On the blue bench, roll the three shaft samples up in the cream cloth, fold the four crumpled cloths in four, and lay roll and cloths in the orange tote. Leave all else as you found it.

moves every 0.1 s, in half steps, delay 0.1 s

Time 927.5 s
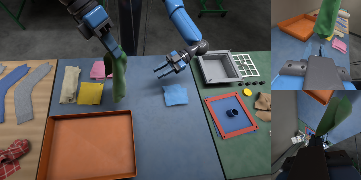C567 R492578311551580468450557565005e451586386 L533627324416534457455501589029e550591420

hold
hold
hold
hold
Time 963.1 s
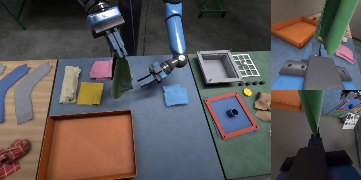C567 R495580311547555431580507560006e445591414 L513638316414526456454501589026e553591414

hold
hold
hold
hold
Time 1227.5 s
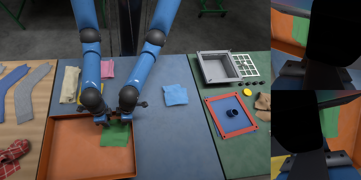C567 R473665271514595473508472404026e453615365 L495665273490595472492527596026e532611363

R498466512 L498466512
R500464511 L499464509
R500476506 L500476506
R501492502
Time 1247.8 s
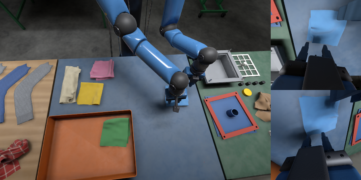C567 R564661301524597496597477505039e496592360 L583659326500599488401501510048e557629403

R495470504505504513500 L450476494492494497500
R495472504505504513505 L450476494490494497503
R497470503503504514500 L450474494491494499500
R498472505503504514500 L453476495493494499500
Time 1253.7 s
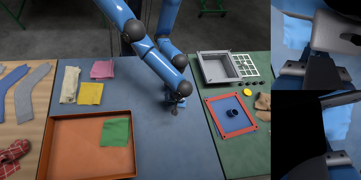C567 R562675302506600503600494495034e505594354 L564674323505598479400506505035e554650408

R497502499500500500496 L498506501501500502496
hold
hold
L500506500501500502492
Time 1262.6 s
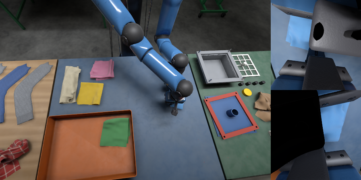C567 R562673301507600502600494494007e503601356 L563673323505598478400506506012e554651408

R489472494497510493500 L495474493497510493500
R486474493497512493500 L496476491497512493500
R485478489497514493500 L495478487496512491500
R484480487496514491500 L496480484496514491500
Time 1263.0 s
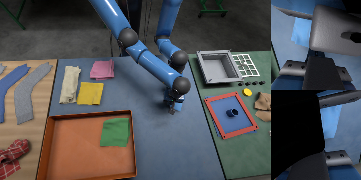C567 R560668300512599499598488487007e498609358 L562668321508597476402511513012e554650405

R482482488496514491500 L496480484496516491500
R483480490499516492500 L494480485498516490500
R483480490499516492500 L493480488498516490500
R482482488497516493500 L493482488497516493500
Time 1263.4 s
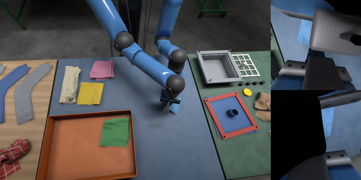C567 R556663297518598495595481476007e493615360 L561663318512595472405519524012e553650402

R485482489497514493500 L493482488497514493500
R483482490497514493500 L494480485497514493500
R483482490496514491500 L494482485497514493500
R481482490499514492500 L492482486497514493500
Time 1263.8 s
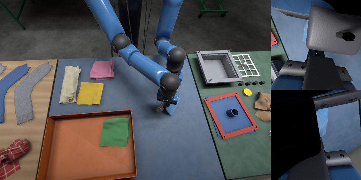C567 R552659295523597491591475466007e489619361 L560659315514594469409525534011e553650399

R482484492499516492500 L492482486497514493500
R481484490497516493500 L492482486497516493500
R481484490497514493500 L492484486497514493500
R486484491498512494500 L493486488497512493500
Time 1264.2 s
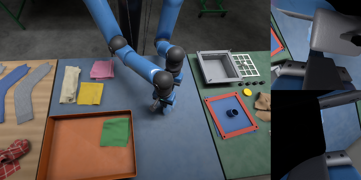C567 R548656293528595486584469456007e485623362 L558655312516592465416531544006e552649396

R489490494499510496500 L494488491500510494500
R490492496499508496500 L497492493499508496500
R492494497499506496500 L498494494499506498500
hold
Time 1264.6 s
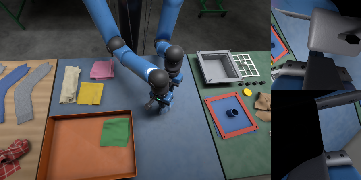C567 R545653291531594483579465450007e483625362 L557653309517591462421535549006e552649394

hold
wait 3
R497496499500502500500 L497496499499502498500
R492492497499506498500 L496492495499506496500
R488488496499508496500 L494488491498508494500
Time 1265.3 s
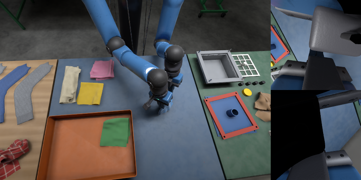C567 R545652291531593482578464449007e483625362 L556652309517591462422536551006e552649394

R485486495498510494500 L492486490498510494500
R482482492497512493500 L488482487497512493500
R478480489496514491500 L487480484497514493500
R476478488496516491500 L486478482497516493500
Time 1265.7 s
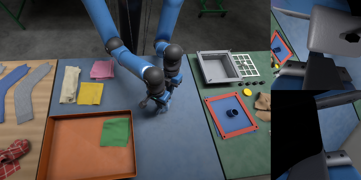C567 R541649289534591477571459443007e479627363 L554649306518589458429541557006e550648391

R475480491495516493500 L486478480496516491500
R477480490495516493500 L484480481494516491500
R476480488495516493500 L484480481495516493500
R473480487495514493500 L483480479495516493500
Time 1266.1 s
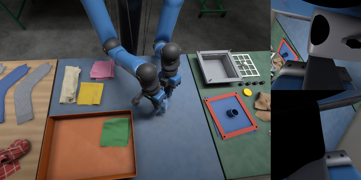C567 R536645287536589471563454437007e477629364 L551645302518587454437546563006e549647388

R473482487495514493500 L482480477495516493500
R473482485495516493500 L481482475495516493500
R473482485495516493500 L481482475495514493500
R476484488495514493500 L483484479495514493500
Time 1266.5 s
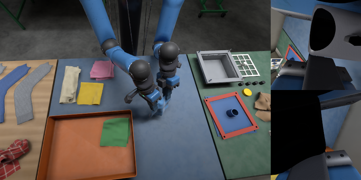C567 R531641284537585463553448432007e474631365 L547641297517584449448551568006e548646384

R481488490496512495500 L484486483496512495500
R486490493497508497500 L488490487497508497500
R489492494499506498500 L493494492497506499500
L498498494
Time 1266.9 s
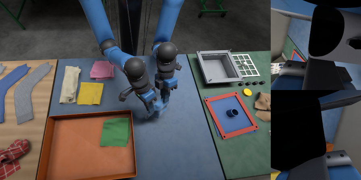C567 R526638282536583457544444430007e472632366 L544638293516582445456555571006e547645382

hold
hold
hold
hold
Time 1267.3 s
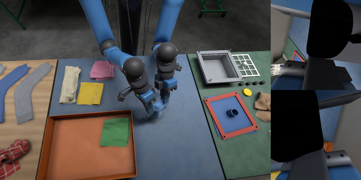C567 R525638281536583457543445429007e472632366 L544638292515582445457556571006e547645381

hold
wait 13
R493498503500502500500 L494498502500502500500
R487496505498504501500 L488496503500504500500
R480494508498508501500 L481492506500508500500
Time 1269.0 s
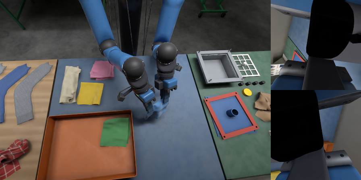C567 R525637282536583457543445429007e472632366 L543638293514582445457556571006e547645382

R472492511500510500500 L474490506500510500500
R465490514500512500500 L468490506500512500500
R458490514500512500500 L464490506500512500500
R451490517501514502500 L457490506501514502500
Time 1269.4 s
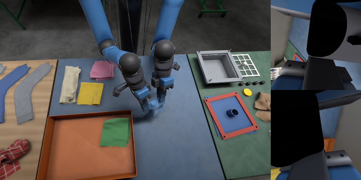C567 R519636284532583454538444426007e470634368 L538636294510582444462556574006e545645381

R445490518501516502500 L449490507501516502500
R444490516503516501500 L447490506501516502500
R443494514503516501500 L447492506501516502500
R442496512501514502500 L448496504501514502500
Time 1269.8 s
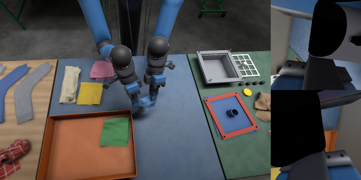C567 R508634288526583451529445422007e466637371 L527634295503582443470555578006e542644380

R442500510501512502500 L447498502503512501500
R444500510503510501500 L445500503503512501500
R443500508503510501500 L444502501501510502500
R443502508503510503500 L444504501501510502500
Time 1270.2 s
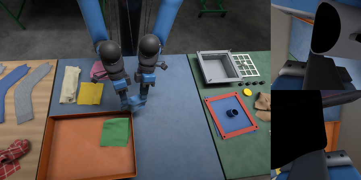C567 R493633290521584450522446419007e460640374 L514633296496583444478554582006e538643379

R443504508503510503500 L444502501503510501500
R443504508503510501500 L444502501503510501500
R442504506503508501500 L444504501503508501500
R441504504503508503500 L442506502503508501500
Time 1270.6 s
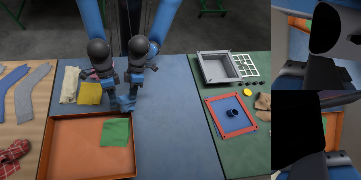C567 R482634292517585450517448416007e457641375 L503634296492584446483552584006e534641378

R444506505503508503500 L442504502503506501500
R444506505503506501500 L444506501503506501500
R443506503503506501500 L446506500503506501500
R442508502501506502500 L444506499501506504500
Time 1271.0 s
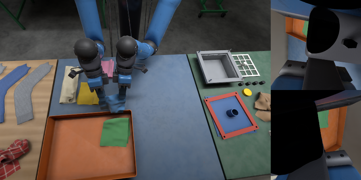C567 R468636293513586451512450414007e451642376 L489636296489585449488550586006e528639376

R441508502501506502500 L442508500501506504500
R441508502501506502500 L442508500501506502500
R441510502501504502500 L442508500501504502500
R442512502503504501500 L444512499503504501500
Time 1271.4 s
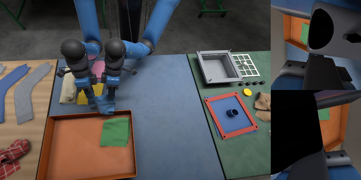C567 R457637293510587451510451414007e448643378 L478637296486585450490549586006e524637375

R444514501503504501500 L444514499503504501500
R446516500503504503500 L448516499503504501500
R451518500 L452516498
R458518497 L460518497503502501500
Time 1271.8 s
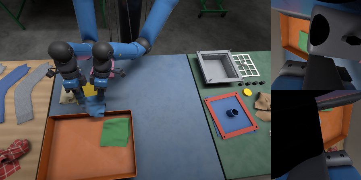C567 R444640293508588453508452412007e443644379 L466640295484586452492547588006e519634374

R468518496503500501500 L468518496
R475520493504500500500 L475520493503500501500
R480520488504502500500 L481520490504500500500
R487516490 L487516490
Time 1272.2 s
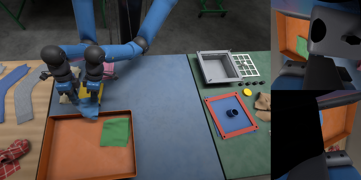C567 R436645292507589455508455411007e440644379 L458646294483587454492545589006e515632372

R491512493503500501500 L493512492503500501500
hold
L498500501
hold
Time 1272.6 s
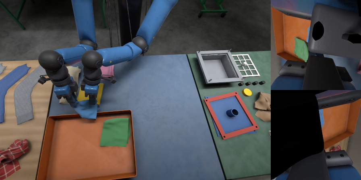C567 R435648291507590457508456410007e440643379 L456648293483588456492544590006e515631371

hold
hold
R499498503 L501498504
R500498506 L501496508
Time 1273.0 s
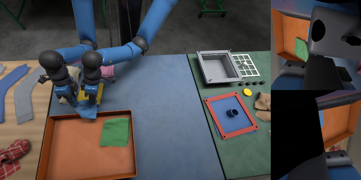C567 R435648291507590457508456410007e440643379 L456648293483588456492544590006e515631371

R501496513497500499500 L498496512498500501500
R498494516 L498496516497500499500
R497496520498500501500 L499496520497500499500
R498496522498500501500 L498494522
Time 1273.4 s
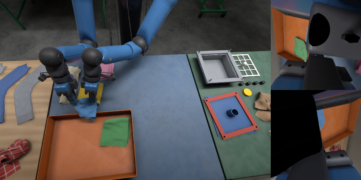C567 R434647293507589455508455411007e440644381 L456647296483587454492545589006e515632373

R499496524497500499500 L499496524497500499500
R499496524 L499498524
R499498520498500501500 L497498520498500501500
R498500516 L498498516
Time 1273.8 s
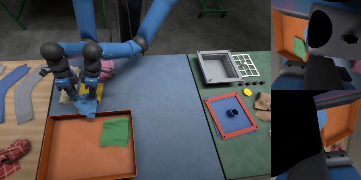C567 R434646299507588454507453412007e440646385 L455646301483587453492546588006e515634376

R499500513 L501500513
R499500509 L499500509
L500498504
R499498503
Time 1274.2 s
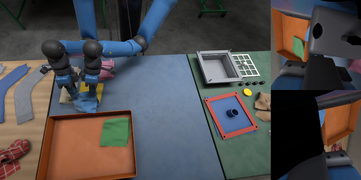C567 R434646301507588454508453412007e441647388 L455646303483586453492547588006e516635378

hold
L500500500
R500500500
hold
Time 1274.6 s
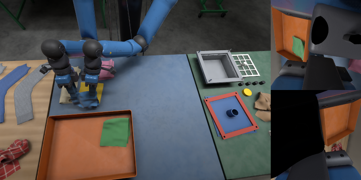C567 R434646301507588454508453412007e440647388 L455646303483586453492547588006e516635378

hold
hold
hold
hold
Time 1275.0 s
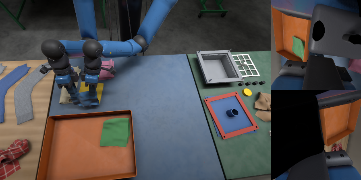C567 R434646301507588454508453412007e440647388 L455646303483586453492547588006e516635378

hold
hold
hold
hold
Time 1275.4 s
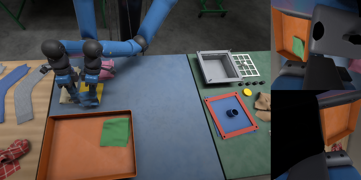C567 R434646301507588454508453412007e441647388 L455646303483586453492547588006e516635378

hold
hold
hold
hold
